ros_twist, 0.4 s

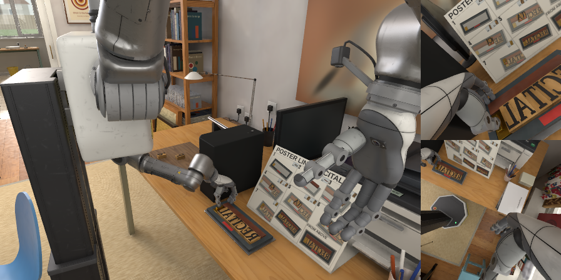R 279 -504 527, -79 1 -61, 61 0 -79, 104, tips 9 -10 133, 25 112 135, 7 113 135, -11 113 131. L 439 128 45, 0 0 -100, -98 -19 0, 39, tips 14 -23 134, 26 -79 135, 7 -77 135, -11 -44 69. Base. Camera 30 -735 750, 34 85 -40, 93 -37 0

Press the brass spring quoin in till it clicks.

right_twist: {linear: {x: -0.002, y: 0.000, z: 0.001}, angular: {x: 0.00, y: 0.00, z: 0.00}}
right_gripper: {position: 0.104}
right_thumb: {thumb_x: 0.000, thumb_y: 0.000, thumb_z: 0.000}
right_index: {index_x: 0.000, index_y: 0.000, index_z: 0.000}
right_middle: {middle_x: 0.000, middle_y: 0.000, middle_z: 0.000}
right_ring: {ring_x: 0.000, ring_y: 0.000, ring_z: 0.000}
left_twist: {linear: {x: 0.000, y: 0.000, z: -0.024}, angular: {x: 0.00, y: 0.00, z: 0.01}}
left_gripper: {position: 0.025}
left_thumb: {thumb_x: 0.002, thumb_y: -0.003, thumb_z: 0.000}
left_index: {index_x: 0.000, index_y: 0.000, index_z: 0.000}
left_middle: {middle_x: 0.000, middle_y: 0.000, middle_z: 0.000}
left_ring: {ring_x: 0.000, ring_y: 0.004, ring_z: 0.004}
cmd_vel: {linear: {x: 0.000, y: 0.000}, angular: {z: 0.000}}
